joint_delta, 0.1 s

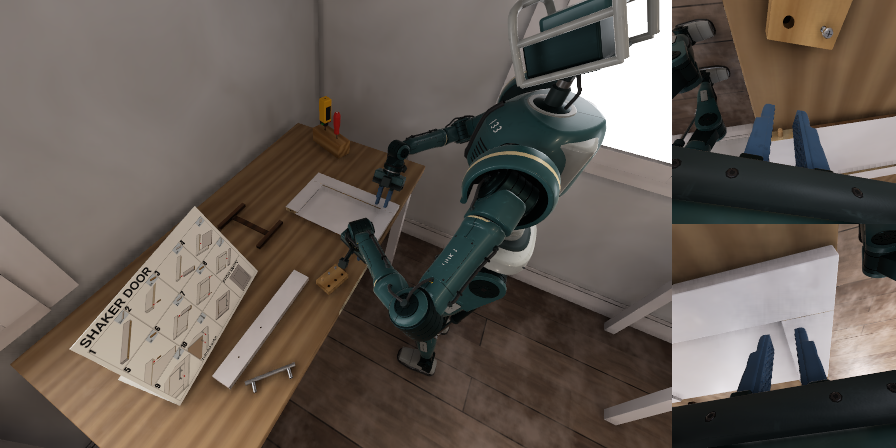R joints 34 29 -61 101 56 -72 -33, 384 -27 851, 0 42 -91, -100 1 0, 24. L joints 25 64 -56 115 63 -60 -64, 359 242 858, 13 -29 -95, 94 -28 21, 21. Torso joints 491. Base. Camera 137 825 1719, 30 -58 -75, -88 -48 2

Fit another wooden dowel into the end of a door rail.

R537403484414480492513500 L492531475554334500473500
